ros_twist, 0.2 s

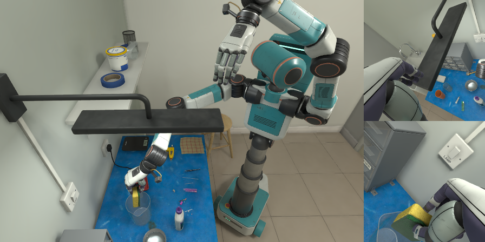R 696 -328 258, 3 -2 -100, 78 -62 4, 5, tips 15 31 123, 15 66 123, 7 34 82, -8 31 74, -18 31 66. L 444 -82 811, 0 0 -100, -100 0 0, 93, tips 15 10 122, 21 -103 119, 4 -105 123, -13 -106 119, -28 -102 98. Camera 1004 165 1108, -62 -46 -63, -59 81 -1

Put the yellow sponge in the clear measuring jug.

right_twist: {linear: {x: 0.010, y: -0.059, z: -0.006}, angular: {x: 0.02, y: 0.01, z: -0.20}}
right_gripper: {position: 0.000}
right_thumb: {thumb_x: 0.000, thumb_y: 0.000, thumb_z: 0.000}
right_index: {index_x: 0.000, index_y: 0.000, index_z: 0.000}
right_middle: {middle_x: 0.000, middle_y: 0.001, middle_z: 0.006}
right_ring: {ring_x: 0.000, ring_y: -0.001, ring_z: 0.006}
right_little: {little_x: 0.000, little_y: 0.000, little_z: 0.000}
left_twist: {linear: {x: 0.000, y: 0.000, z: 0.000}, angular: {x: 0.00, y: 0.00, z: 0.00}}
left_gripper: {position: 0.093}
left_thumb: {thumb_x: 0.000, thumb_y: 0.000, thumb_z: 0.000}
left_index: {index_x: 0.000, index_y: 0.000, index_z: 0.000}
left_middle: {middle_x: 0.000, middle_y: 0.000, middle_z: 0.000}
left_ring: {ring_x: 0.000, ring_y: 0.000, ring_z: 0.000}
left_little: {little_x: 0.000, little_y: 0.000, little_z: 0.000}
